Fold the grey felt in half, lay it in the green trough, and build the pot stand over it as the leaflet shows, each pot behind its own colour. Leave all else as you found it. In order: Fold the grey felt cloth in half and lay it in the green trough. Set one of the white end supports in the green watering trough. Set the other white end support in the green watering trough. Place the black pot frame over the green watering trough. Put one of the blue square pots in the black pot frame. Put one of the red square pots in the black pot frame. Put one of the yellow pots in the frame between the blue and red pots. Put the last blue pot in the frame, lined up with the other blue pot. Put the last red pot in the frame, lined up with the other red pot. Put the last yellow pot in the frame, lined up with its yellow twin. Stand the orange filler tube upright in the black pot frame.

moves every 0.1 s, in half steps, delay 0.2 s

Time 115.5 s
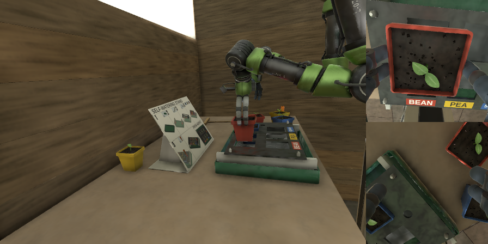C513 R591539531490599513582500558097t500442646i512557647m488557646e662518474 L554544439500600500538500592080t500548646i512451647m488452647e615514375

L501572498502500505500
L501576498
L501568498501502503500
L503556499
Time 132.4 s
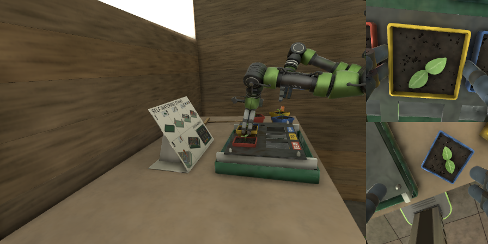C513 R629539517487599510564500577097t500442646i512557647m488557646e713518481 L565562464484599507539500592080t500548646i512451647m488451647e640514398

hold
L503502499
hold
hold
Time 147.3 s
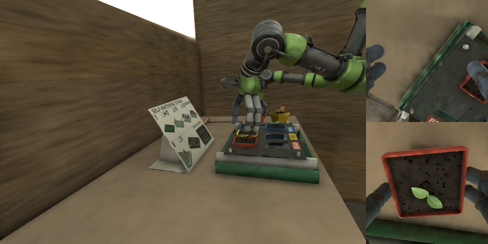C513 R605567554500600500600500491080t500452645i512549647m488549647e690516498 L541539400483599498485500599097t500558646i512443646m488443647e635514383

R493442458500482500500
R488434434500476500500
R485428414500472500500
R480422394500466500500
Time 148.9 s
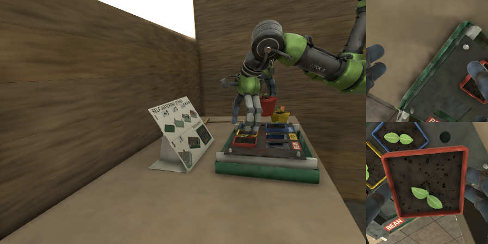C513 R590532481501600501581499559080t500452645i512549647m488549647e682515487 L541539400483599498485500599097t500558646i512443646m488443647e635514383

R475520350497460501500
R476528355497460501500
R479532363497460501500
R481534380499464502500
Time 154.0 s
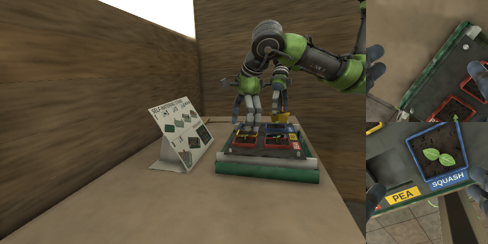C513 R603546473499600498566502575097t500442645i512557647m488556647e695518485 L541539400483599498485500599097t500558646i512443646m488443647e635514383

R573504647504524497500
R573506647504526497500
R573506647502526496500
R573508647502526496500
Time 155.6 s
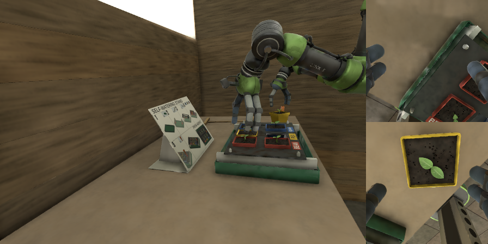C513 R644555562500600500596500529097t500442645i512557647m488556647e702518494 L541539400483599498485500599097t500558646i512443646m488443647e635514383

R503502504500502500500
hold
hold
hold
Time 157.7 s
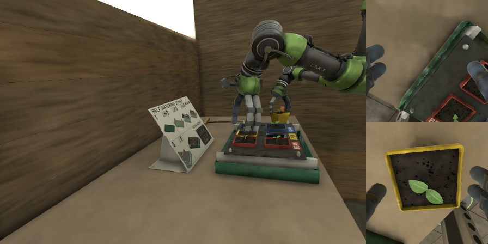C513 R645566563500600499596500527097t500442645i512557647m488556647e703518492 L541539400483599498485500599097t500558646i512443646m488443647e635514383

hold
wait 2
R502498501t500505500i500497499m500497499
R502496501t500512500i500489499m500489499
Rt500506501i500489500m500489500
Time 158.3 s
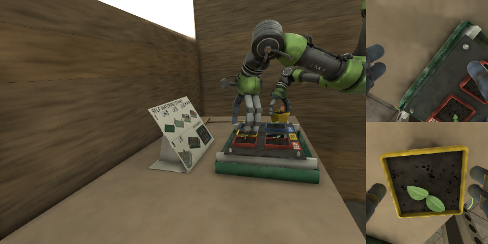C513 R645569562500600500596500527097t500442645i512557647m488556647e703518492 L541539400483599498485500599097t500558646i512443646m488443647e635514383

R503494499t500505500i500497500m500497500
Rt500509500i500496500m500496500
Rt500515499i500494500m500494500
R503496499i500492500m500492500
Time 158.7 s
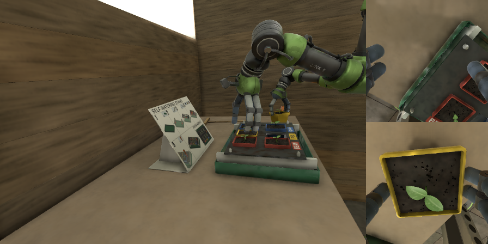C513 R645568563500600500596500527083t500449645i512549647m488549647e703518492 L541539400483599498485500599097t500558646i512443646m488443647e635514383

Rt500513499i500489500m500489500
R503492499t500512500
R501488498
R498476495500498500500
R494466485500496500500
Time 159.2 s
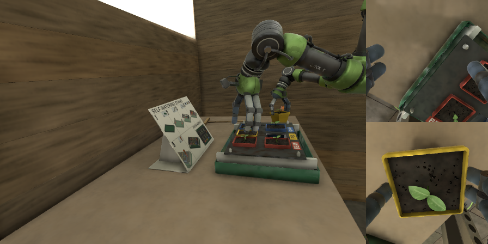C513 R645568563500600500596500527080t500453645i512549646m488549646e703518492 L541539400483599498485500599097t500558646i512443646m488443647e635514383

R486456467500490500500
R477452446500484500500
R465446422500478500500
R456444401500474500500
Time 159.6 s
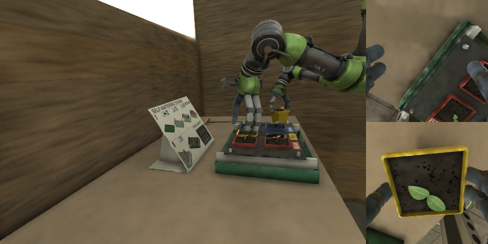C513 R643562560500600500595500531080t500452645i512549646m488549647e704518491 L541539400483599498485500599097t500558646i512443646m488443647e635514383

R448440383500472500500
R443438371500470500500
R440438363497470501500
R437438361497468501500
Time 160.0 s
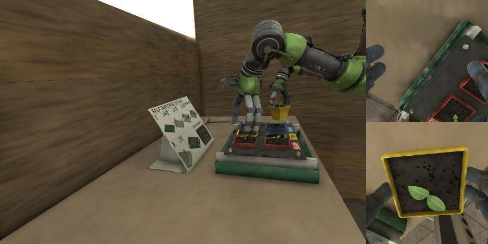C513 R637554546500600500590499543080t500452645i512549646m488549647e705519488 L541539400483599498485500599097t500558646i512443646m488443647e635514383

R436440358497468501500
R434442357497470501500
R434446357497470501500
R432448356497470501500
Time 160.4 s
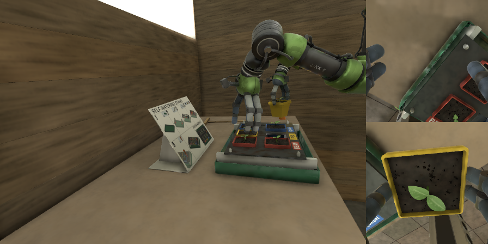C513 R625542519501600501580499560080t500452645i512549646m488549647e705519486 L541539400483599498485500599097t500558646i512443646m488443647e635514383

R432454356499470502500
R429458354499470502500
R429470354499470502500
R427480353496470503500
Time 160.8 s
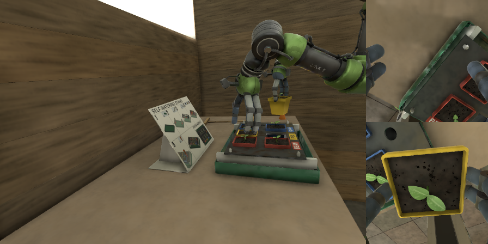C513 R613534495501600501568499573080t500452645i512549646m488549647e697518487 L541539400483599498485500599097t500558646i512443646m488443647e635514383

R429498359496470503500
R431514367497470501500
R440534388499472502500
R453550411500476500500
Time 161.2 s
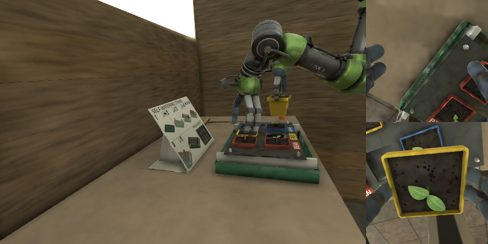C513 R602531473500600500556500583080t500452645i512549646m488549647e688517485 L541539400483599498485500599097t500558646i512443646m488443647e635514383

R466554436498482499500
R476550457498486499500
R487536474497490501500
R494524485
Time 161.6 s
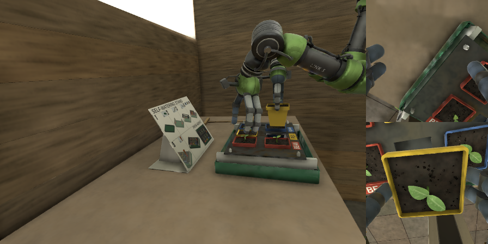C513 R593539456501600501543499590080t500452645i512549646m488549647e680515482 L541539399483599498485500599097t500558646i512443646m488443647e635514383

R498510495499496502500
hold
hold
hold
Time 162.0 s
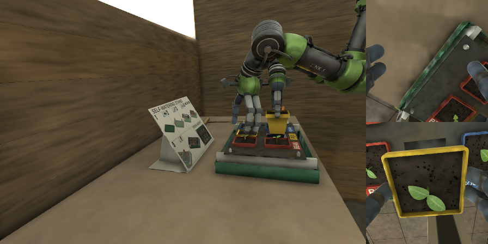C513 R591544452501600500538500592080t500452645i512549646m488549647e679514481 L541539400483599498485500599097t500558646i512443646m488443647e635514383

hold
hold
R503498504
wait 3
R502508501
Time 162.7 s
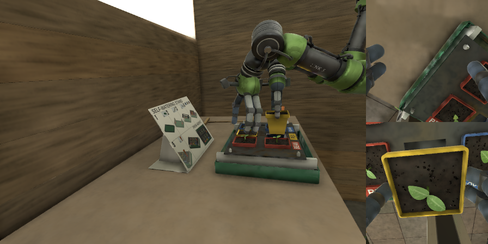C513 R591544453501600500538500593080t500452645i512549646m488549647e679514481 L541539400483599498485500599097t500558646i512443646m488443647e635514383

R502520501
R500542500
R500560500
R500572500
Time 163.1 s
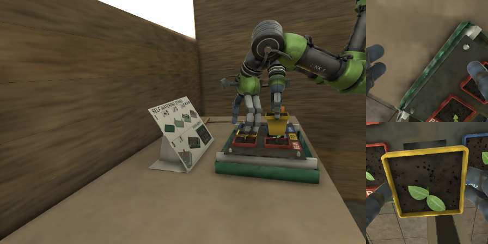C513 R591546453501600500538500593080t500452645i512549646m488549647e679514481 L541539400483599498485500599097t500558646i512443646m488443647e635514383

R502576501
R503568499
R503554499
R502536501
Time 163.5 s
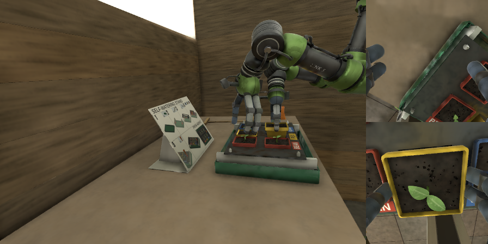C513 R591560452501600500538500593080t500452645i512549646m488549647e682515481 L541539400483599498485500599097t500558646i512443646m488443647e635514383

R502520501
R502508501
hold
hold
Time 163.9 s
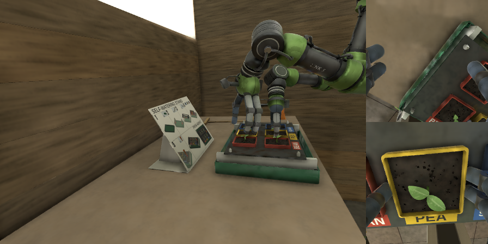C513 R590565452501600500538500593080t500452645i512549646m488549647e682515481 L541539400483599498485500599097t500558646i512443646m488443647e635514383

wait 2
Rt500506500i500495500m500495500
Rt500501500i500500501m500500501
R504494502t500499500i500502500m500502500
R504488502t500497500i500503500m500503500
R504478502t500496500i500503500m500503500
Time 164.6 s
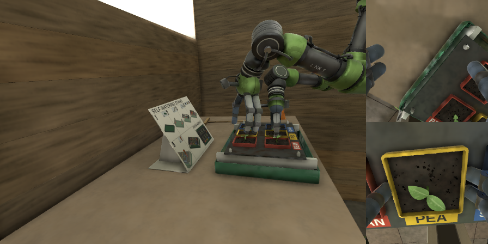C513 R590565452501600500538500593082t500451645i512550647m488550647e682515481 L541539400483599498485500599097t500558646i512443646m488443647e635514383

R502470501t500491500i500507500m500507500
R502462501i500505500m500505500
R502458501
R502458501
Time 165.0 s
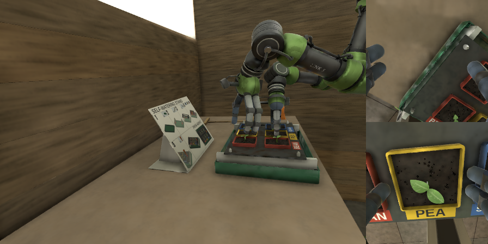C513 R590562452500600500538500593093t500445645i512555647m488555647e682515481 L541539400483599498485500599097t500558646i512443646m488443647e635514383

R502462501
R504468500
R504478500
R504486500
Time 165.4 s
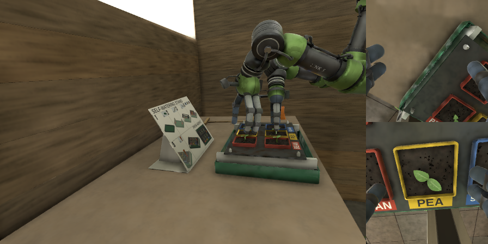C513 R590554452500600500538500593098t500442645i512557647m488557647e681515481 L541539400483599498485500599097t500558646i512443646m488443647e635514383

R502494501
hold
hold
hold
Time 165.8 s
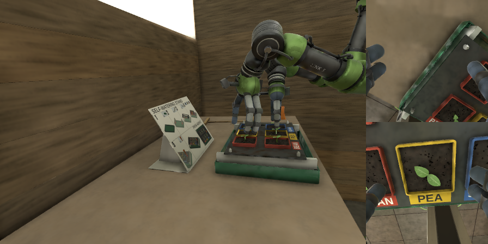C513 R590553452500600500538500593098t500442645i512557647m488557647e681515481 L541539400483599498485500599097t500558646i512443646m488443647e635514383

R506498506t500505500i500496500m500496500
R509494512499502502500t500512500i500488500m500489500
R516490525501504503500t500512500m500489500
R524486540500506504500t500512500i500488500m500489500
R534484559502510505500t500512500i500488500m500488500
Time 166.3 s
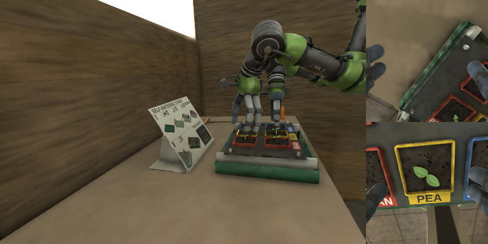C513 R591553453500600500538500592090t500446645i512553647m488553647e681515481 L541539400483599498485500599097t500558646i512443646m488443647e635514383

R546482579502512505500t500512500i500488500m500488500
R557484600503514506500t500512500i500488500m500488500
R567486616504516509500t500511500i500489500m500488500
R572490630506518510500t500503500i500497500m500497500
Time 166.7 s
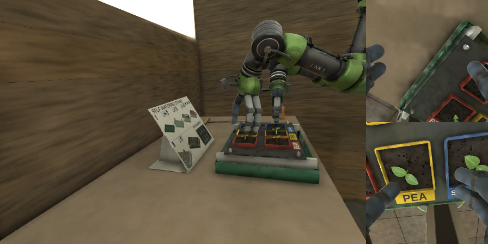C513 R596550464497600501544501590057t500463645i512536647m488537647e691517484 L541539400483599498485500599097t500558646i512443646m488443647e635514383

R578492638506520510500t500502500i500497500m500497500
R580496641507520508500t500503499i500498499m500498499
R579500643509520509500t500508499i500494499m500494499
R579504643509520509500t500501500i500498500m500498500
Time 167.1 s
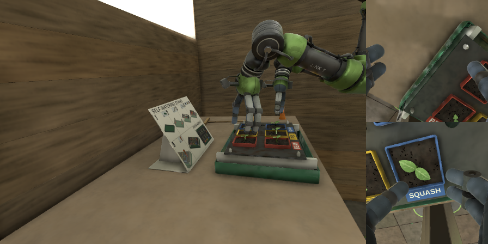C513 R606548483492600503552502586044t500469646i512530647m488531647e702519486 L541539400483599498485500599097t500558646i512443646m488443647e635514383

R579506643510520507500t500504499i500496499m500496499
R579506643510520507500t500498501i500500501m500500501
R579506643510520507500
R579506643511520508500
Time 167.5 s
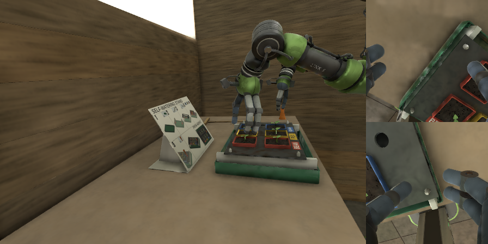C513 R620548508487599508561502579036t500473645i512526646m488527646e713519482 L541539400483599498485500599097t500558646i512443646m488443647e635514383

R579508643510520507500t500499500
R578508645511520506500
R578508645511520506500
R580508646512520507500
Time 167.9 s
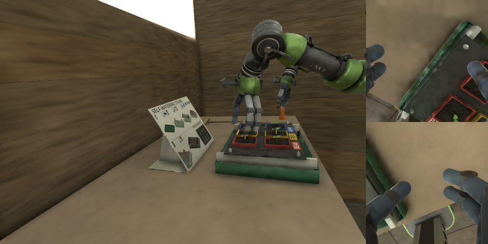C513 R634550535483597515571502570038t500472646i512527647m488527647e713518478 L541539400483599498485500599097t500558646i512443646m488443647e634514383

R581510644512520507500
R578510645512520507500
R578510645511520504500
R576512641511522504500
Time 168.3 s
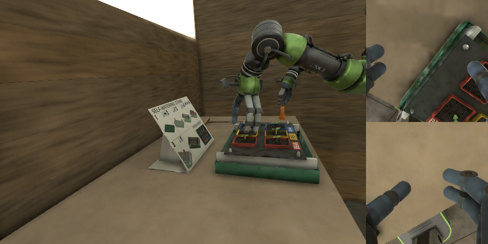C513 R645551557481596522578501563038t500472645i512527647m488527647e709519481 L541539400483599498485500599097t500558646i512443646m488443647e634514383

R572512635511522504500
R565514619511520504500
R557514604511516504500
R546514579510514503500
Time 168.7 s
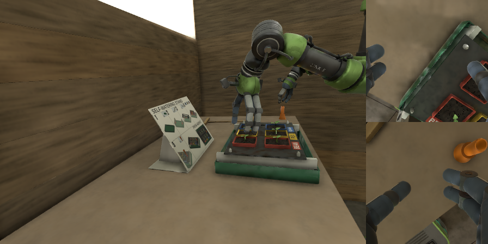C513 R658553581481594530585501553038t500472645i512527647m488527647e705518492 L541539400483599498485500599097t500558646i512443646m488443647e635514383

R536512560508512502500
R522510539505508503500
R514506524504506502500
hold
